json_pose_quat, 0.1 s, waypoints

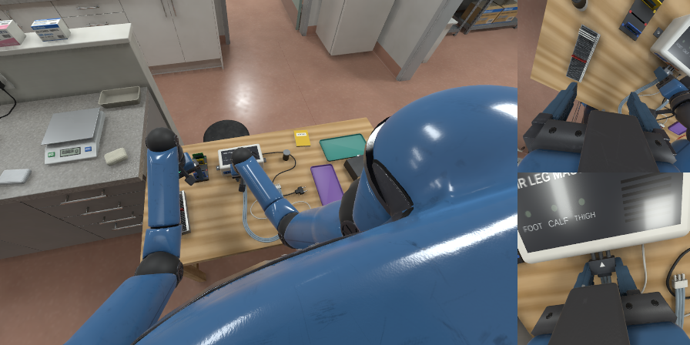R 545 -244 35, 20 -7 -98, -36 -93 0, 41. L 532 -22 221, 0 0 -100, 0 -100 0, 94. Camera 88 -37 891, 44 -28 -85, -54 -84 0
{"right": {"position": [0.545, -0.244, 0.035], "rotation": [0.018, 0.977, -0.182, 0.107], "gripper": 0.041}, "left": {"position": [0.532, -0.022, 0.221], "rotation": [0.000, -1.000, 0.000, 0.000], "gripper": 0.094}}

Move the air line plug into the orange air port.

{"right": {"position": [0.546, -0.246, 0.035], "rotation": [0.019, 0.978, -0.178, 0.108], "gripper": 0.031}, "left": {"position": [0.531, -0.022, 0.221]}}
